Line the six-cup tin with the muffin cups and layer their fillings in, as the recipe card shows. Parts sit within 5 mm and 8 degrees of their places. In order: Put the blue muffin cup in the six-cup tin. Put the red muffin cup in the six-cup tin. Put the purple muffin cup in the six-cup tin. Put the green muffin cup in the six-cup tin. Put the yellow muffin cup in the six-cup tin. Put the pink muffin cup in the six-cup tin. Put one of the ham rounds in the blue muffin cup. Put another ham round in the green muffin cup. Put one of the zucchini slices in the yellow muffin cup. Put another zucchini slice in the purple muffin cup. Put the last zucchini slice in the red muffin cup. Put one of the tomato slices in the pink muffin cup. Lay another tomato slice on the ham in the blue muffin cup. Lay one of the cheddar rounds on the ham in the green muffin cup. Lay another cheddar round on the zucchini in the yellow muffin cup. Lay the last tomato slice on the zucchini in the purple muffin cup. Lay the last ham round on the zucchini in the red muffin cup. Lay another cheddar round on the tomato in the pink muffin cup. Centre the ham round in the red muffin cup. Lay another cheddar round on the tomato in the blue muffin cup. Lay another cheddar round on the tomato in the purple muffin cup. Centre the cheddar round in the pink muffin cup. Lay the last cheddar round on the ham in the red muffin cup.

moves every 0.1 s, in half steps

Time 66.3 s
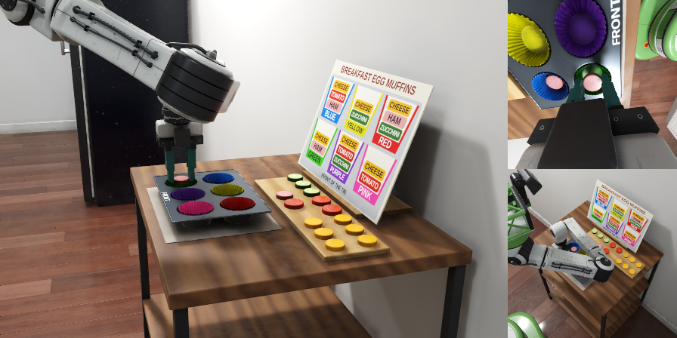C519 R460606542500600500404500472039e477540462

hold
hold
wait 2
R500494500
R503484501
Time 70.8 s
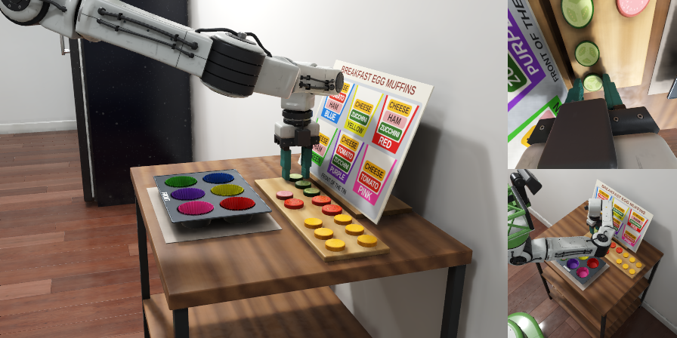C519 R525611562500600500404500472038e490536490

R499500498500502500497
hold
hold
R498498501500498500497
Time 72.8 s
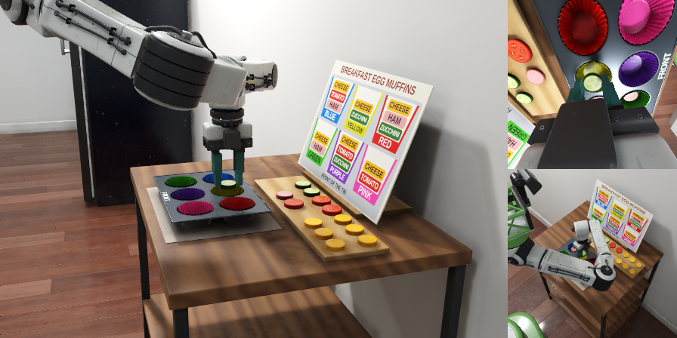C519 R486604529500600500404500472035e470533449

R500510500
hold
R500500500
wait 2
R500500500500500500514
hold
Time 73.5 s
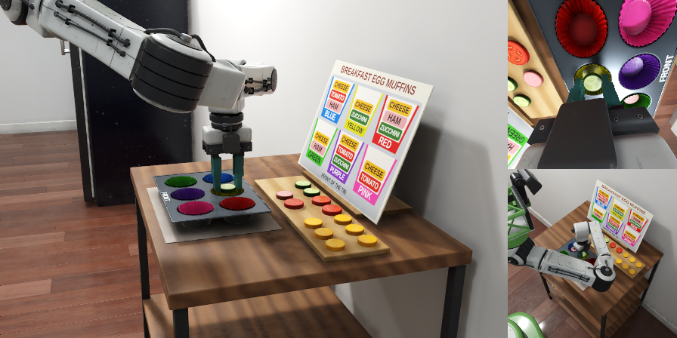C519 R486606529500600499404500472035e470533449

hold
hold
hold
hold
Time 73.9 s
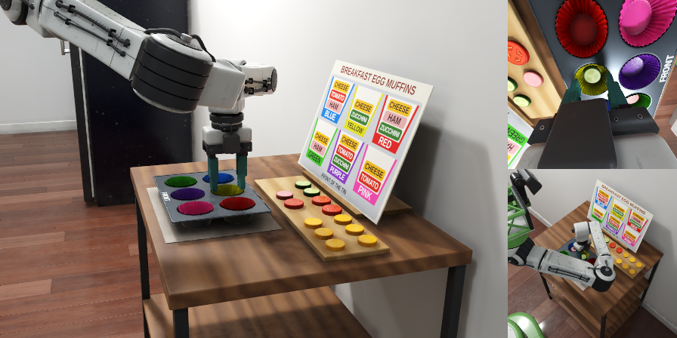C519 R486606529500600499404500472049e470533449

R501492502
R502482503
R517472509e509492504
R544466521
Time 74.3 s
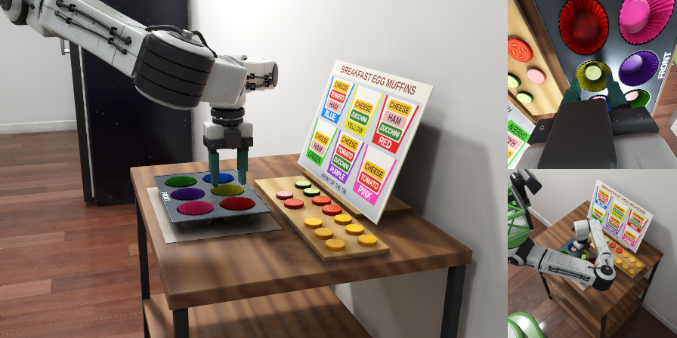C519 R488602529500600500404500472049e471532450

R570470534
R586482543
R595492545
R598498548
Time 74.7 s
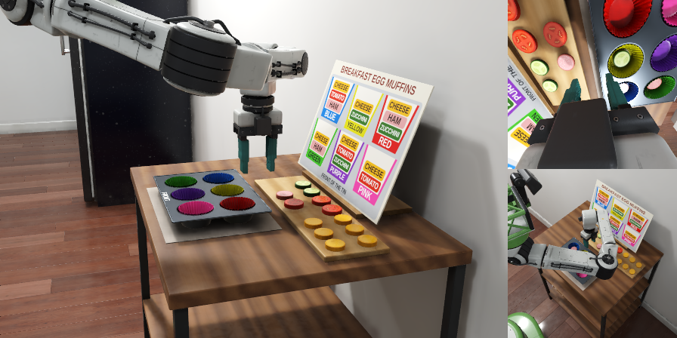C519 R505598538500600499404500472049e480529460

R594502548
R589506544
R575510535e524510558
R560518528e515514547
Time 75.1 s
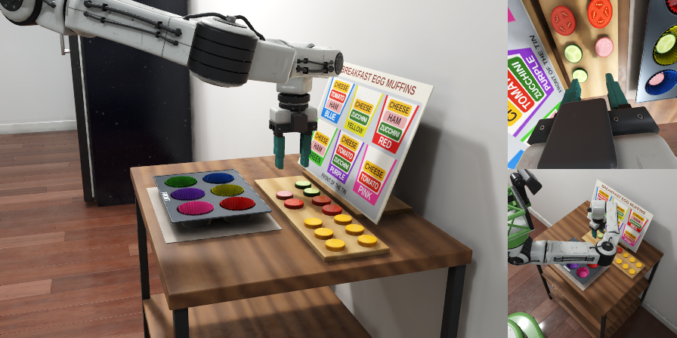C519 R523599547499600499404499473049e487529474

R538522518
R519522510
R508514502
R503506501
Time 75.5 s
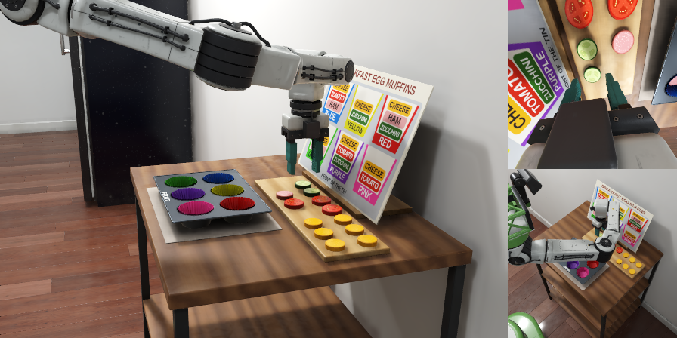C519 R529604550500600499404500472049e489531479

hold
hold
hold
R497510499
R497520499
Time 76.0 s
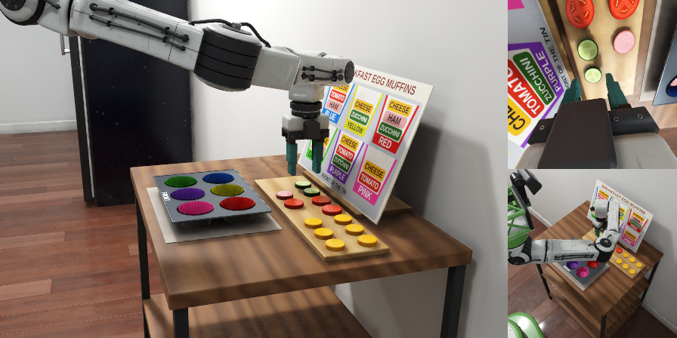C519 R529605550500600499404500472049e488532479

R497528499
R498530501
R500524500
R500514500
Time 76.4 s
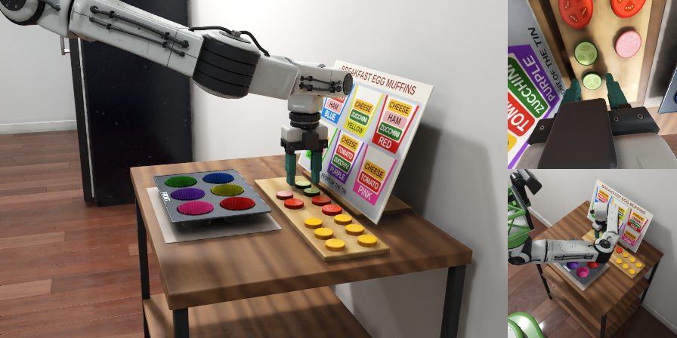C519 R529610550500600499404500472049e488535480

hold
hold
R500500500502500499497
R500500500502500499496
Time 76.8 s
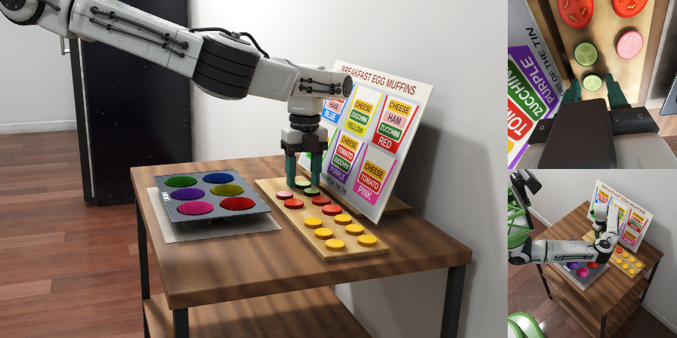C519 R529611550500600500404500472049e488535480

hold
hold
R500498500500500500497
hold
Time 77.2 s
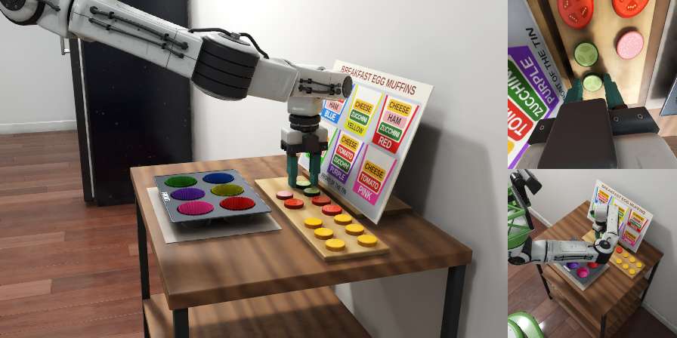C519 R529611550501600500404501472042e487535480

R500498500500500500497
hold
R500500500500500500497
hold
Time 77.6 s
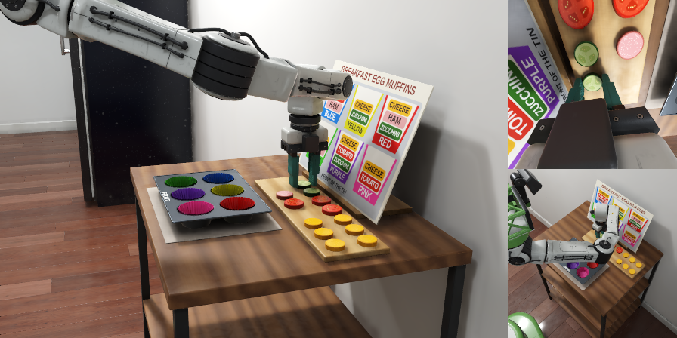C519 R529611550501600500404501472036e487535480

R498500501500500500497
hold
R500498500
R499486498
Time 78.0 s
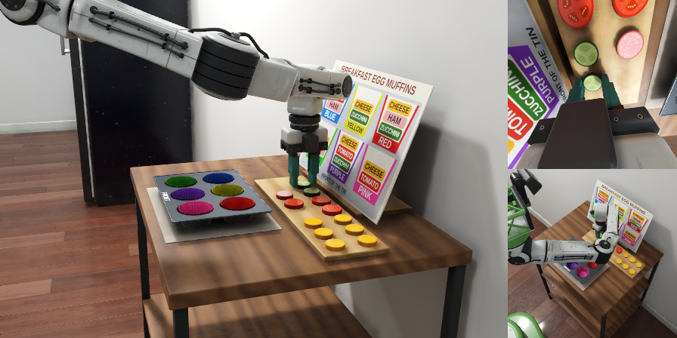C519 R529611550501600500404501472034e488535480

R496472498
R482454492
R462446485
R433454471
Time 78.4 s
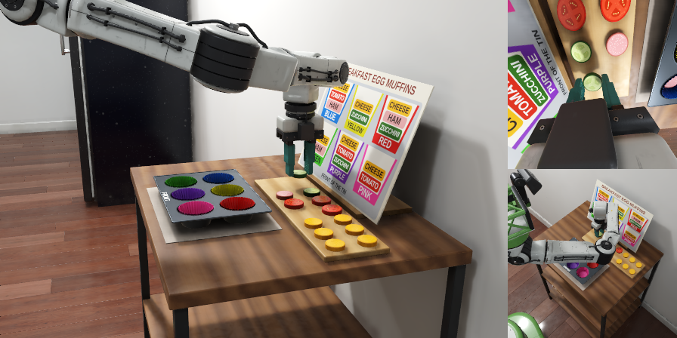C519 R525603548501600500404501473034e487531475

R409472462
R397488457e463504431
R396498455499500503500e459512436
R395500456
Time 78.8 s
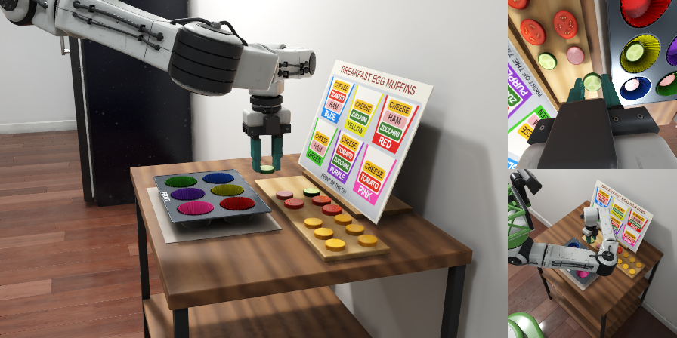C519 R505599539501600500404501472034e480530461

R395500456
R395500456
R396502455
R400504458e452510452
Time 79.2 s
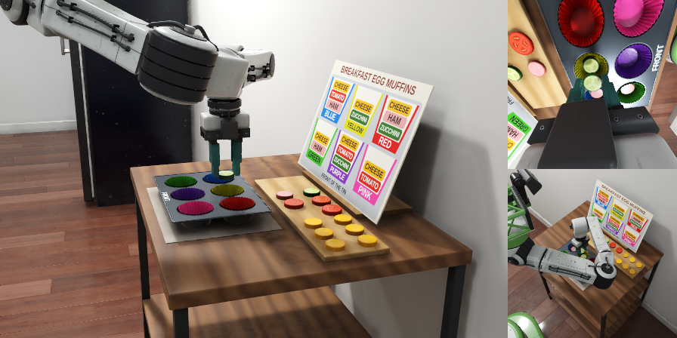C519 R485599531501600500404501472034e471531449

R408510463e453514458
R426518471e460516470
R449526479
R472526488
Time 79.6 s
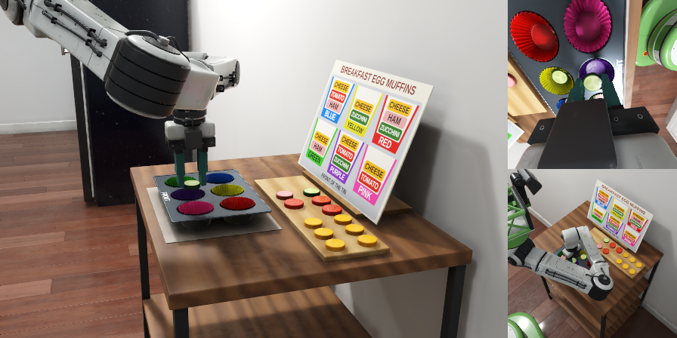C519 R467603523500600500404500473034e462534441

R491520496
R499512498
R500504500
hold
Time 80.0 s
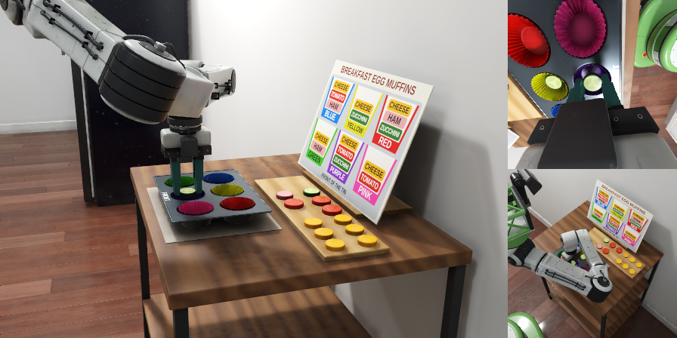C519 R466606523500600500404500472034e461535441

hold
hold
R500500500500500500514
hold
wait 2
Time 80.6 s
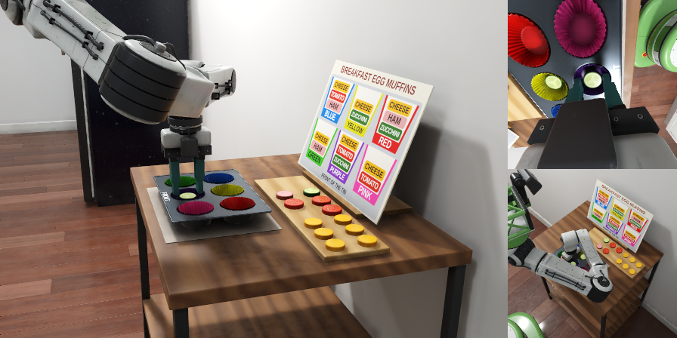C519 R466606523500600500404500472039e461535441

hold
hold
R500496500
R501488502
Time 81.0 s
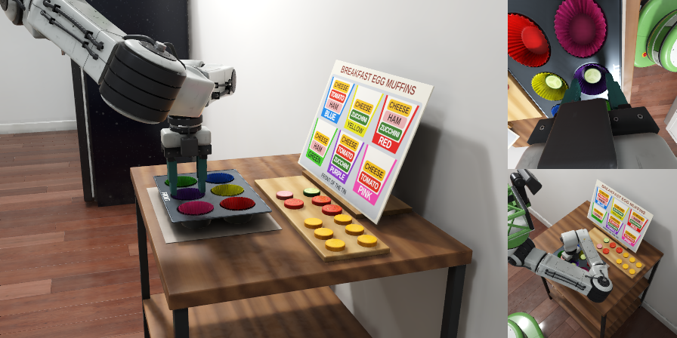C519 R466605523500600500404500473048e461535441

R508478502
R531468506
R559466510
R582474518
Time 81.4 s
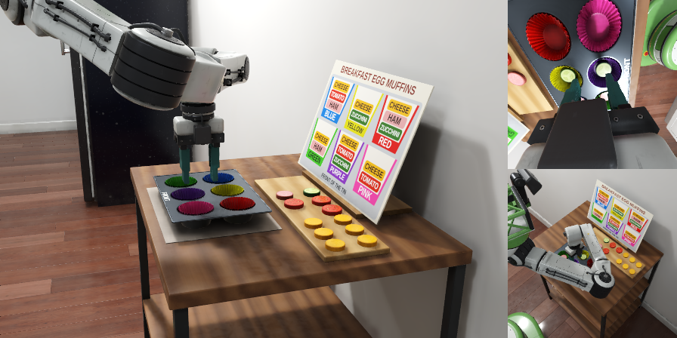C519 R474599525500600500404500472048e464531442

R597488521e536490530
R604496521e535496533
R604498521e535496538
R602498522e536494539
